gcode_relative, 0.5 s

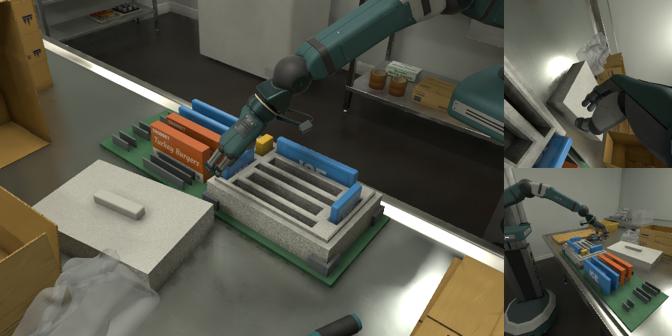R 254 758 159, 43 13 -89, -30 95 0, 25, tips 15 27 124, 21 67 125, 4 67 125. Base. Camera -421 1158 745, 66 -46 -60, -56 -83 2

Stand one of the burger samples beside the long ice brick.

G91 G1 X0.0 Y0.0 Z0.0 A0.0 B0.0 C0.0 S25.1
M100 (base) 29.9 -0.2 -0.5
